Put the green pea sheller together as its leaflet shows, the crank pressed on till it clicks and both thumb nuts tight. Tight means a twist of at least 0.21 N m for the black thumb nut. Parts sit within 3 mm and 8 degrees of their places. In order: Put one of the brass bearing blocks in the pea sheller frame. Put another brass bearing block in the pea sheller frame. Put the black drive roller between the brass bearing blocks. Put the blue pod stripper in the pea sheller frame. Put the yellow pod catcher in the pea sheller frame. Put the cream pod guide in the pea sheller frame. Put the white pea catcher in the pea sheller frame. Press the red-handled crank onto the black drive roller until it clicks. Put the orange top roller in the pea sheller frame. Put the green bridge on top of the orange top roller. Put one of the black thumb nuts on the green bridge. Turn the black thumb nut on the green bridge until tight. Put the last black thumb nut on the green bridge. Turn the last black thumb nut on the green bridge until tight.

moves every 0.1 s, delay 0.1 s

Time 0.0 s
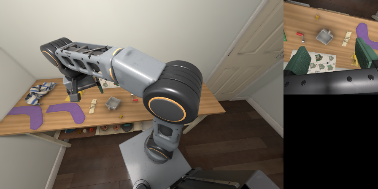C550 R441582320500600500411500454094e516532281

hold
R500497500
R500490500e500491500
R500482500e500482500
R500478500e500478500
R500479500e500479500
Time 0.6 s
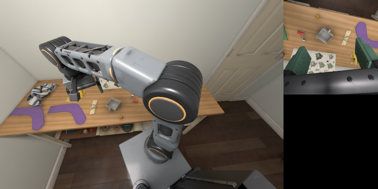C550 R441581320500600500411500454094e516533281

R500484500e500480500
R500492500e500488500
hold
hold
hold
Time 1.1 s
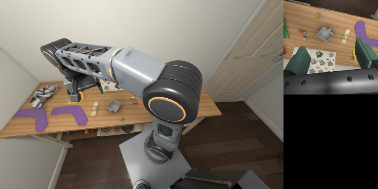C550 R441582320500600500411500454094e516532281

hold
R502505501500499499460
R503512502499497497460
R506524505498494495460
R508535507497491493460
R510544508496489491462
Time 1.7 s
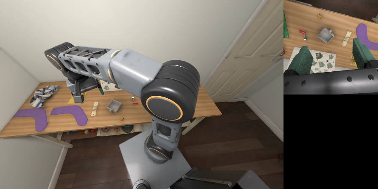C550 R443588321504600499414503450080e514532282

R512550509496487490500
R513552509495487490500
R512551509494487490500
R512551509494487490500
R512552509494487490500
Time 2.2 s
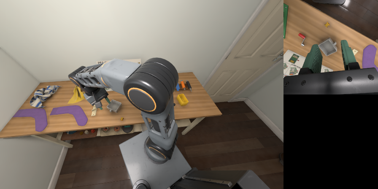C550 R449614325523597493429512431042e504535288

R513552509493487490500
R512551509492488490500
R512552509492488491500
R512552509491488491500
R512550509491489491500
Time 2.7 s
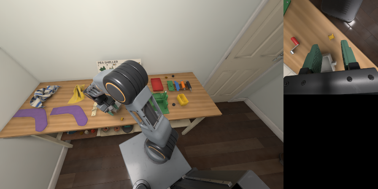C550 R456642330543589487450512414042e488544300

R512550509491489491500
R511545508491490492500
R509538507492492494500
R506527505495494496500
R504517503497497498500
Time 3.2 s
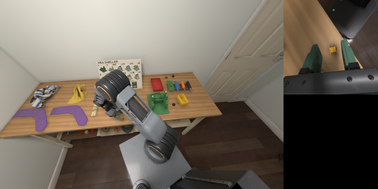C550 R462667334559579482468502405042e473561313

R502507501499499499500
R501502500
R500500500
hold
hold
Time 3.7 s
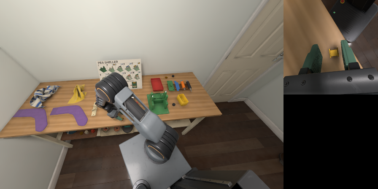C550 R463672335561577481471500404042e471565315

hold
R499505500500499500500
R497511500
R497517500
R498520499
R499518500
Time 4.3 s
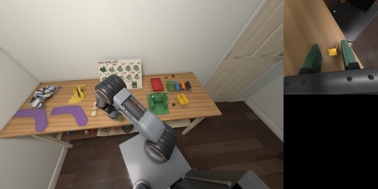C550 R462677335562577482472500404042e469568316

R500513500
R501507500
R500502500
R500501500500499500460
R500501500500499500460
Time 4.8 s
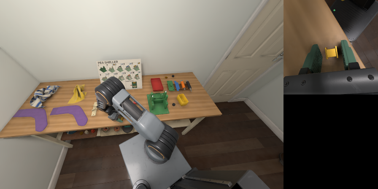C550 R461682335562577482472500404042e467572317

R500501500500500500460
hold
hold
R500501500500500500465
hold
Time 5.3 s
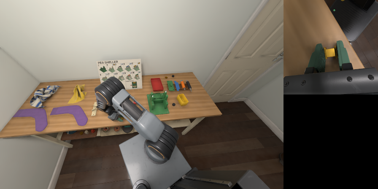C550 R461682335562577482472500404023e467572317

hold
hold
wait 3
R501494501
R502487501
R507481501501502500500
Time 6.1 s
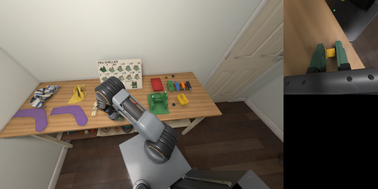C550 R462680335562577482472500404022e468572317

R516478503503504500500
R529479507505508499500
R542481509507511499500
R549482510508513499500
R551481511508514498500
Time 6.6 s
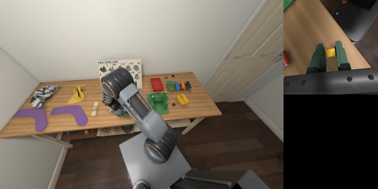C550 R476670338559578481460508409022e477561317

R552481511508514498500
R552481511508514498500
R552481512508515498500
R550482514506515499500
R549481518504516501500
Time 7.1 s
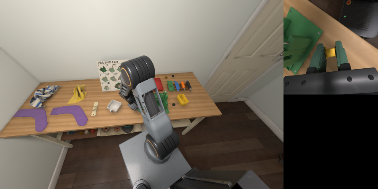C550 R504660344555580476437521426022e497549318

R548481521503517503500
R545481524500518505500
R543481527497518506500
R542481529495519506500
R541481530494520506500
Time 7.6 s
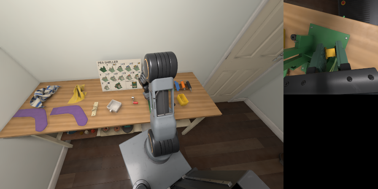C550 R528650356538584460415515450022e515544319

R541481530493520506500
R540482529493519505500
R537483526492517504500
R530487522493514503500
R521496515495510501500
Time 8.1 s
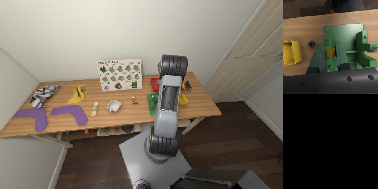C550 R549640370512579440402501482022e530553330

R513504510496506500500
R506511505
R502513501
R500509499
hold
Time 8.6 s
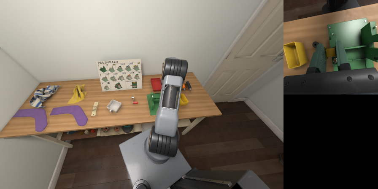C550 R554643374507576436401500490022e535560336

hold
hold
R499500501
R498500501
R497500501
R497501501500501501500
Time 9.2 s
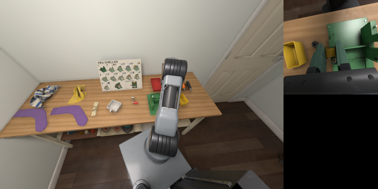C550 R554644374507577436401500489022e535561337

R498504501
R499508500500500500500
R500510500
R500510500
hold
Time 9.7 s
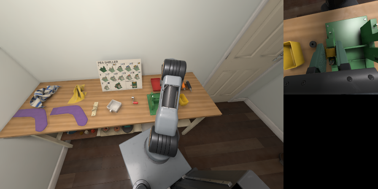C550 R553647375506576436401500490022e535562338

hold
hold
R500504500497500500508
R500509500493500499500
R500514501490500499500
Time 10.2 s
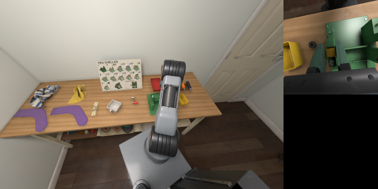C550 R553650375506575434401500490022e535564339

R500517501489500499500
R500519501488500499500
R500519501487500498508
R500517501490500499500
R501515500494500499500
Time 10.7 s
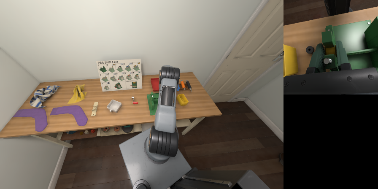C550 R553658375508559419400500490023e536578347

R501513500
R501511500
R500507500
hold
hold
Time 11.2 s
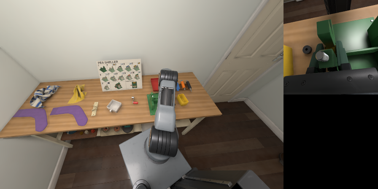C550 R553664375508556417400500490023e536585350

hold
R500499500500500500510
R500499500500500500509
hold
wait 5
R500495500
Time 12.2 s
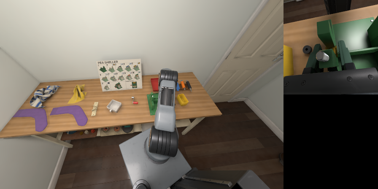C550 R553663375508556417400500490032e536585350

R500488500
R500477500501500501500
R500467501504500501500
R500463502513500501500
R500463503521500502500
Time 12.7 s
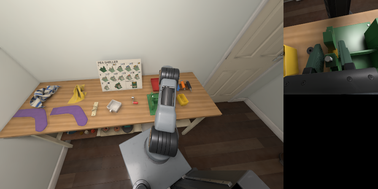C550 R553654375508558419400500490032e536578347

R500467503523500503500
R500473503521500502500
R500481503516500502500
R500488502510500501500
R500494501
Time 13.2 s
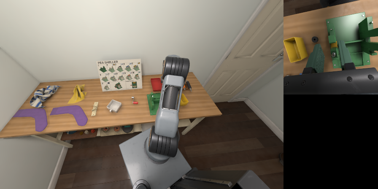C550 R553639377505584446401500490032e535555332

R500498501501500500500
hold
R500500500
B501500499
B505500491
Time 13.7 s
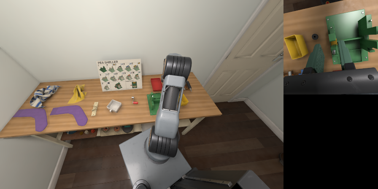C550 R553637377505586449401500490032e534554330

B513500475
B523499457
B530498444
R501501501 B535498436
B536498435
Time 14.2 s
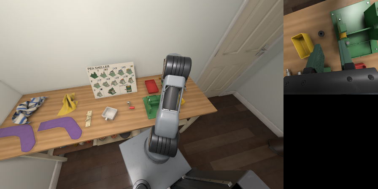C550 R553637377505586449401500490032e534554329

B536498436
B532498442
B525499456
B517499472
R499499499 B507500488
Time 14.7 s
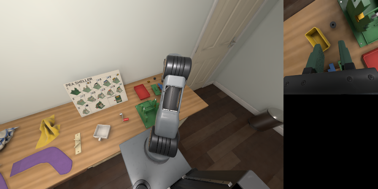C550 R554637377505586449401500490032e534554329

hold
hold
hold
hold
hold
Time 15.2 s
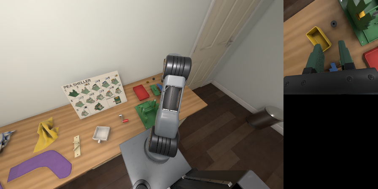C550 R553637377505586449401500490032e535554330

hold
hold
R498502504502503499510
R496504508504508497500
R492508516507515495500
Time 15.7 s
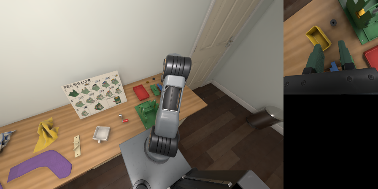C550 R553638378505587450400501493032e534554331

R488512523511522494500
R485515528512528494500
R484516530513532495500
R484517532513533496500
R483516533513534497500
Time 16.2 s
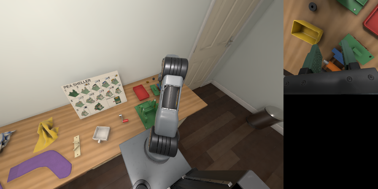C550 R546645391495595469409508541042e534557334

R482516533512534499500
R483516532511534501500
R484516532510535503500
R484516533509535505500
R483516533508535506500
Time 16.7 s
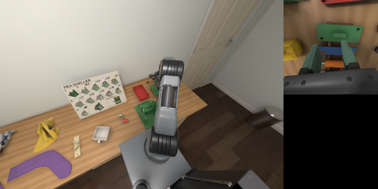C550 R537654409483598495452496588042e533562339

R483515533508535508500
R483515533507534510500
R483515533506534512500
R483515533505533514500
R484514532505533515500
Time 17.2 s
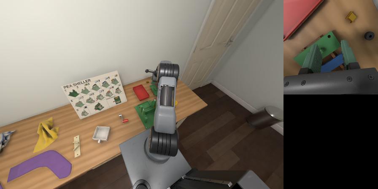C550 R528662427471593521516483597042e532571344

R484514532504532517500
R484514532503530518500
R485513530502527518500
R486511526502524517500
R490508518501517513500
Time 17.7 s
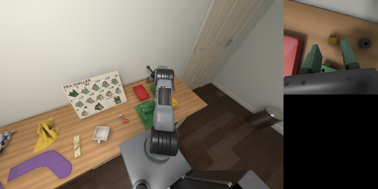C550 R520669444462581544569493572042e531583350

R494505511501510509500
R497502506501505504500
hold
hold
hold
